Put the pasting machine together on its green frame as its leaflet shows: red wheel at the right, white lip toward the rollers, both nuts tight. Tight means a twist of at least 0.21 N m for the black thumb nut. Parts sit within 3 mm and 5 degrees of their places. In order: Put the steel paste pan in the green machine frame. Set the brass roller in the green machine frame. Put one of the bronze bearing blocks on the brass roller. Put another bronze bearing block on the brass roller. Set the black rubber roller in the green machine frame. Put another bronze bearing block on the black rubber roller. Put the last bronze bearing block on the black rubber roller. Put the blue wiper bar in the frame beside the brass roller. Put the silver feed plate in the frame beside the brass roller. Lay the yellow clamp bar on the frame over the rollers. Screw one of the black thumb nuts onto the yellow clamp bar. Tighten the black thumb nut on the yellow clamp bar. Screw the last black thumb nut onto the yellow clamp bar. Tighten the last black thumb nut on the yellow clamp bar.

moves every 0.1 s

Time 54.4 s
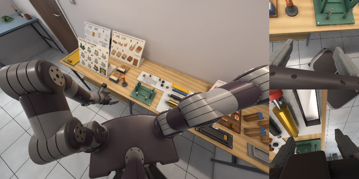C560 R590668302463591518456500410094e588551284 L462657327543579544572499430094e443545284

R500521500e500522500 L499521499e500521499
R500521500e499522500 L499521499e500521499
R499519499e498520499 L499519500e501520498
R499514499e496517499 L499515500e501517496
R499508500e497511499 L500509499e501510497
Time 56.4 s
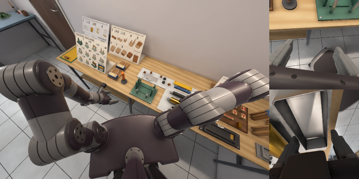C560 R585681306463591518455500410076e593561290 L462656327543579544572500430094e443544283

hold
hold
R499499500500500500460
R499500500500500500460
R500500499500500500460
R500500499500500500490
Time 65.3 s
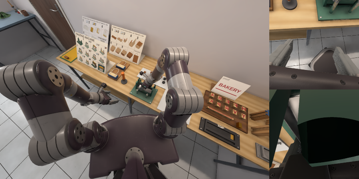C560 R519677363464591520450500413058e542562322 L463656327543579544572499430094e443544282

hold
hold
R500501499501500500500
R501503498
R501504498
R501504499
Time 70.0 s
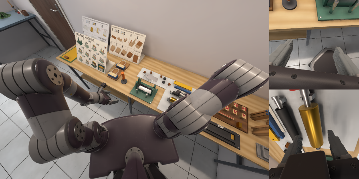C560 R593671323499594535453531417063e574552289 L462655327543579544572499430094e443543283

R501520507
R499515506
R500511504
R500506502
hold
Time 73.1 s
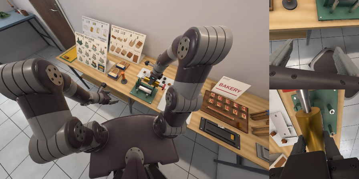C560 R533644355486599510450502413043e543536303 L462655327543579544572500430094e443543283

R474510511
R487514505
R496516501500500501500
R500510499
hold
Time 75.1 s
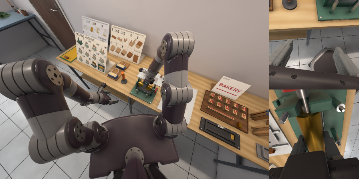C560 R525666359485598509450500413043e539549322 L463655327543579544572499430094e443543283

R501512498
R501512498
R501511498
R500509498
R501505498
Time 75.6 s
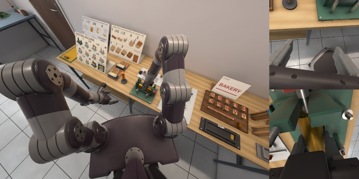C560 R525674359485598509450500413044e538554326 L463655326543579544572499430094e443543283

hold
hold
hold
R501498499
hold
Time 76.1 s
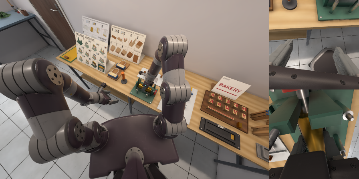C560 R526674359485598508450500413043e538554327 L463655327543579544572499430094e443543283

hold
hold
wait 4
R500499499500500500513
hold
hold
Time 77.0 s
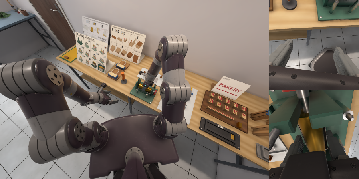C560 R526674359485598508451500413056e538554327 L463655327543579544572499430094e443543283

hold
R500498499
R501490498
R503480498
R507467497501497498500
R512458499501494495500
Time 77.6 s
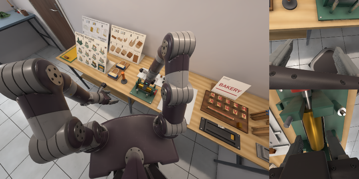C560 R528664358486599509453502412056e539548321 L463655326543579544572499430094e443543283

R520456502500491493500
R530459505500489491500
R539465509500487489500
R545472511499485488500
R549481513498485487500
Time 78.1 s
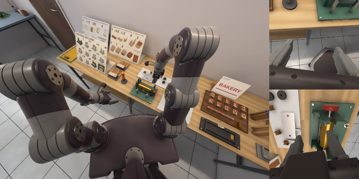C560 R546646362501600508475508404056e545539310 L463655327543579544572499430094e443543283

R552489513498485487500
R553499513498485487500
R552507513498484487500
R548518512497485488500
R542527511497486488500
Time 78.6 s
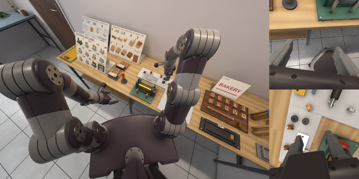C560 R572649369520598506503506400056e552543316 L462655327543579544572499430094e443543283

R534535509497488489500
R525538506497489491500
R515533503498492493500
R507524500499495495500
R502512499500497497500
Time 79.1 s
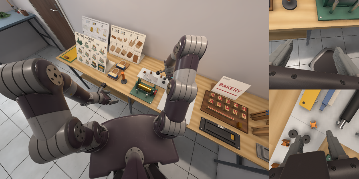C560 R581665372531595506517500402056e556555328 L462655326543579544572499430094e443543282

R500504499
hold
hold
R503507500500499500478
R506515500500498500500
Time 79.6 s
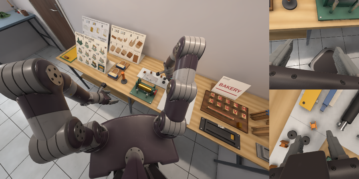C560 R582668372532595506519500402056e556556329 L463655327543579544572499430094e443543283

R508521501500498500500
R509522501500497500500
R507521501
R506517501501499500500
R505513500
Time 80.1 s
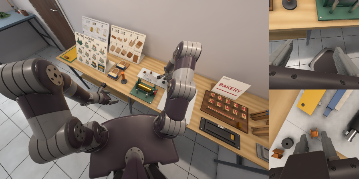C560 R586679373531595507522500402034e560564334 L462655326543579544572499430094e443543283

R503510499
R501505500
R500501499
hold
hold
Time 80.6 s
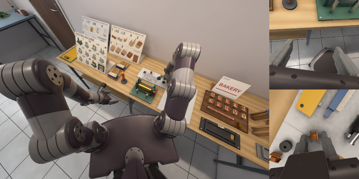C560 R587681373532595507522500402034e561566336 L462655326543579544572499430094e443543283

R500499499500500500466
hold
hold
hold
R499497499
R499489499500498500500
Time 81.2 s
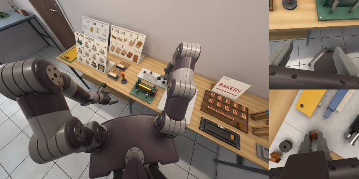C560 R587681373531595507522500402017e561566335 L462655326543579544572499430094e443543283

R498478498500496500500
R493466495500492501500
R485458491499488501500
R477457487499484501500
R471460483499482502500
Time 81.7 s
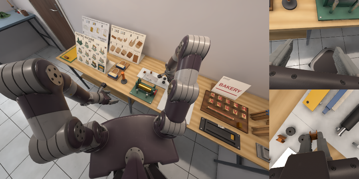C560 R581664370529595512539500408017e556552325 L462655326543579544572499430094e443543283

R467464480499481502500
R464468478499480501500
R461472477499479501500
R458476476500479501500
R457480475500480500500
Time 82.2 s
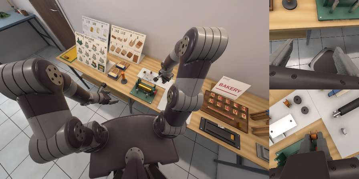C560 R562648359522595522569501428017e547537306 L463655327543579544572499430094e443543283

R457485474500482500500
R460493476500484500500
R465502479500487500500e490498483
R476510486500491500500
R487515492500494500500
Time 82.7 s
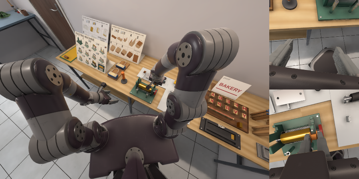C560 R544645349517594528585500448017e541533295 L463654327543579544572499430094e444543282

R495511497
hold
hold
R500499498
hold
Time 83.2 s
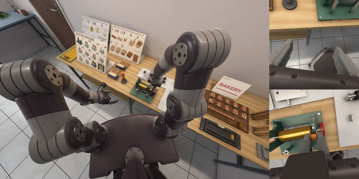C560 R542648348516595528587500450017e540534297 L463654327543579544572499430094e443543282

hold
R501504499
R501509499501499501500
R500511499
R500510499
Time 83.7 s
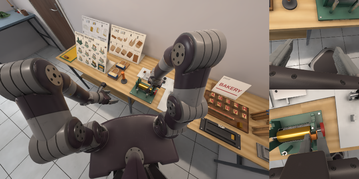C560 R542651348515594529587501451017e540536299 L463654327543579544572499430094e443543282

R500510499
R500510499
R500510499
R500511499
R500512499
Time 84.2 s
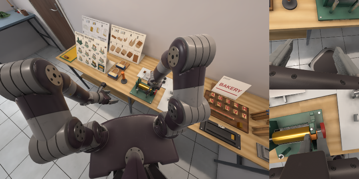C560 R542657348515594529587501451017e539541302 L463654327543579544572499430094e443543282

R500512499
R500512499
R500512499
R500511499
R500509499
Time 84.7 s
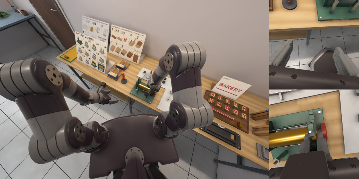C560 R542664348515594529587501451017e539547304 L463654327543579544572499430094e443543282

R500505499
hold
hold
R500500499500500500510
R500500499500500500505
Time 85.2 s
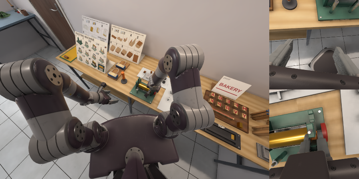C560 R542666348515594529587501451023e539548304 L463654327543579544572499430094e443543282

hold
hold
R501498499
R499489497
R497478494
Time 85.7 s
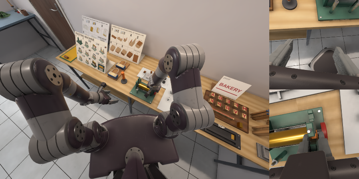C560 R542664347515594529587501451022e539546303 L463654327543579544572499430094e443543282

R495467491
R495462492
R497466504499498500500
R499474520499496500500
R502482538499495500500
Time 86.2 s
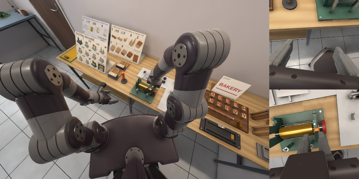C560 R540648349514595529588501453022e540534297 L463654327543579544572499430094e444543283

R503488550500494500500
R504495555500493500500
R505500556500492500500
R505505555501492499500
R506509555501492499500
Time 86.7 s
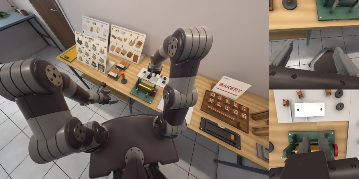C560 R542646376511595529594500465022e541541312 L463654327543579544572499430094e443543282

R506514554501492500500
R506519552502492500500
R505526546502492500500
R504531540502493500500
R503529527502495500500
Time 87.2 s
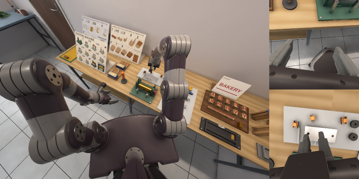C560 R545658401507595531598500478022e543557332 L463654326543579544572499430094e443543282

R502524514501497500500
R501513505
hold
hold
R500499499
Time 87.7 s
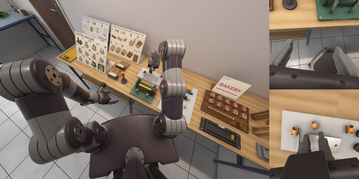C560 R545664405506595531598500481022e544563336 L463654326543579544572499430094e443543282

R500501500501500500512
R501508502
R502515504
R503521506
R503522507500499500500
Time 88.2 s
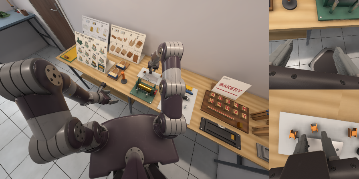C560 R546670407506595532598500481034e544568339 L463654326543579544572499430094e443543282

R502521506
R501517505
R501513503
R501509503
R501505501
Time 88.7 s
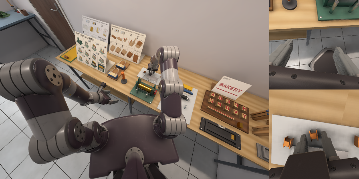C560 R547679410506595532598500481034e544576343 L463654326543579544572499430094e443543282

hold
hold
hold
hold
R499499499500500500466
hold
